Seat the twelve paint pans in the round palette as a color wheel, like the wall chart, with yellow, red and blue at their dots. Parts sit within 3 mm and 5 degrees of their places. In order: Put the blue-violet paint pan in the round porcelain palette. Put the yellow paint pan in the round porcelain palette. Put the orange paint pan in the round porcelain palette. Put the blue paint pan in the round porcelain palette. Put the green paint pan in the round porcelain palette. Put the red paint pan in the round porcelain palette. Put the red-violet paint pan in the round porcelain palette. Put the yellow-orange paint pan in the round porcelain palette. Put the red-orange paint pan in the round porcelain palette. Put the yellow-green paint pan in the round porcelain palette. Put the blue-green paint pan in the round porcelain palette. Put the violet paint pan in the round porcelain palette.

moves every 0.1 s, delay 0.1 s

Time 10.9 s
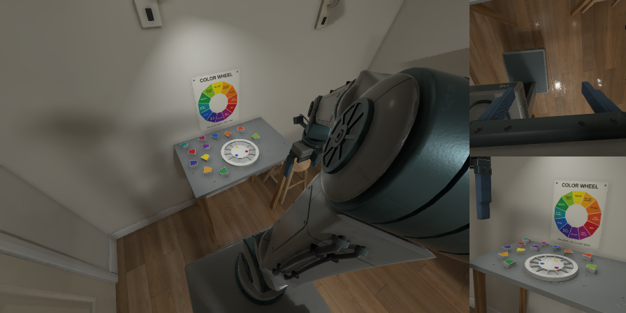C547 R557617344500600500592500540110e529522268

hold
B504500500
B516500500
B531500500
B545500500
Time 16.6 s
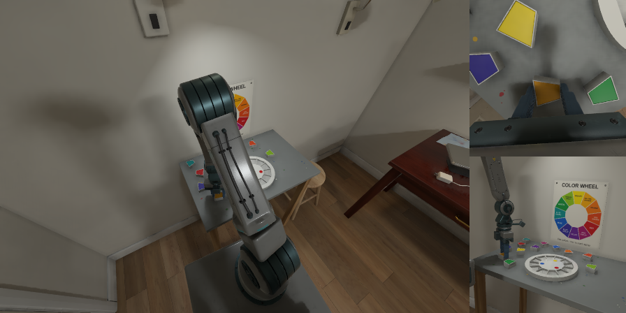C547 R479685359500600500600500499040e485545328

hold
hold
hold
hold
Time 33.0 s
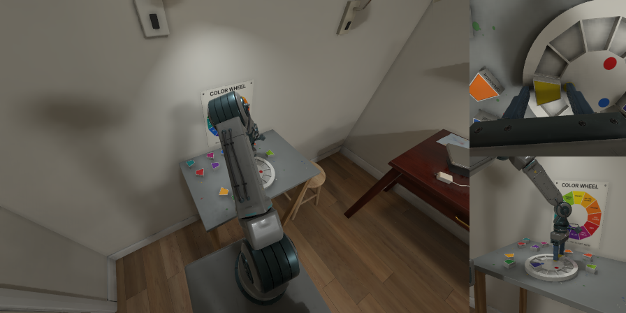C547 R516683413500600500548500412060e494565352

R500491500
R500483501
R497481507500496500500
R493485516500492500500
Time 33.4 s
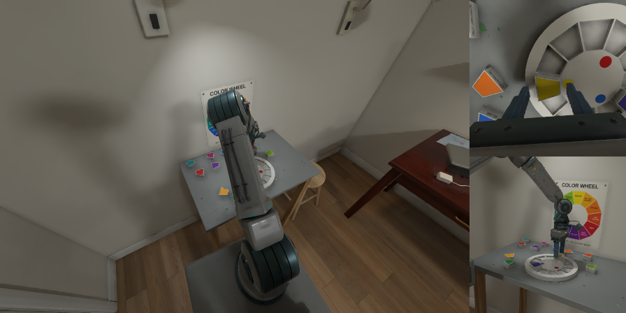C547 R516678414500600500549500413060e494563351

R487490529500485500500
R484494537500480500500
R482500541500477500500
R482504541500478500500
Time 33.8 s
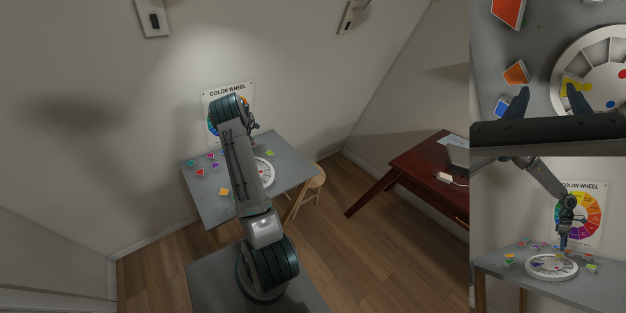C547 R510674426500600500567500426060e495566353

R486507533500482500500
R490508522501488500500
R495506511501494500500
hold
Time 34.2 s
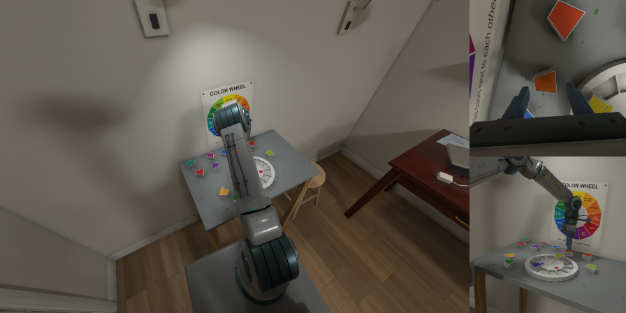C547 R505678438501600500583499444060e496579360

hold
hold
R500506500
R500512501e497509503
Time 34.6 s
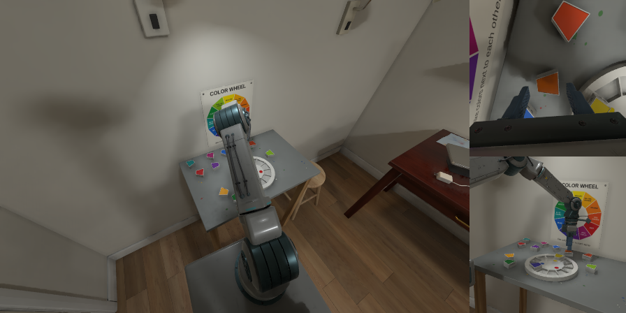C547 R505678439501600501583500444060e496579361

R500516500
R500515500
R501510500
R501505500
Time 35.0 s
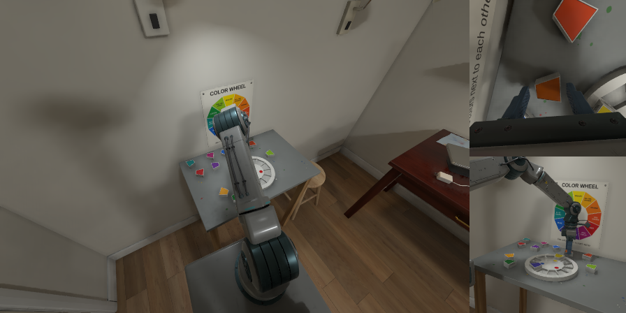C547 R505684439501600501583500444060e495583362

hold
hold
R500500500500500500473
hold
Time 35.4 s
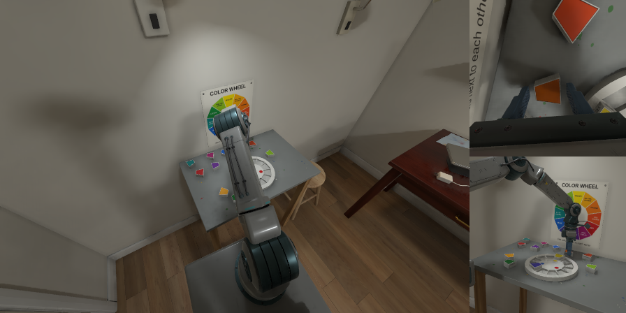C547 R505684439501600501583500444055e495583362

hold
hold
hold
hold
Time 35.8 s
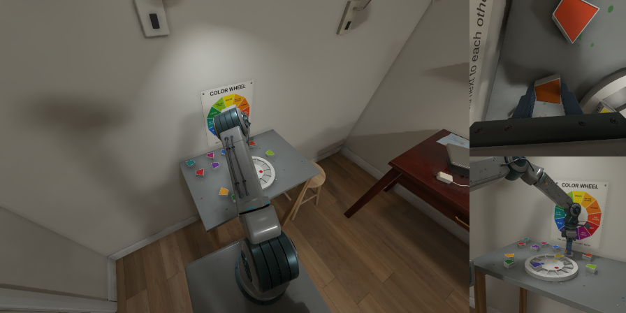C547 R505684439501600501583500444040e495583362

R500491500500500500504
R501482499500498500500
R505475496500492500500
R510475491500483500500
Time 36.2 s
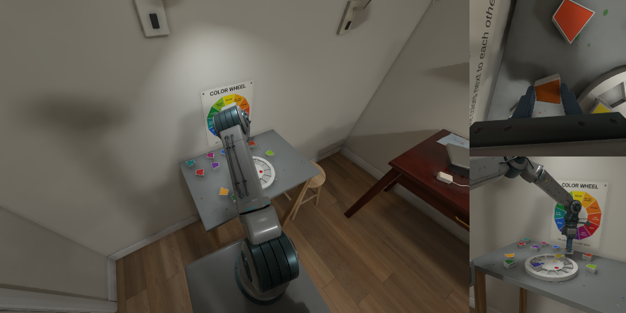C547 R506678438501600501585500448040e496579360

R519480484500472500500
R526487478500462500500
R531493475500455500500
R531497473499452500500
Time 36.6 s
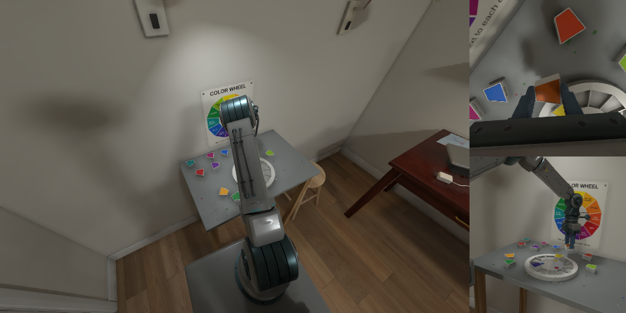C547 R515673430500600501600500495040e504567356

R531499473499452500500
R532500473500452500500
R531501474500453500500
R528503476500456500500
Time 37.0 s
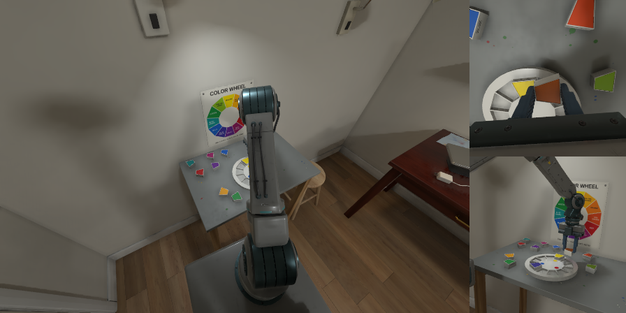C547 R528673419500600500580500560040e518558351

R522506481500466500500
R516508487500476500500
R508505493500488500500
R503502498500496500500
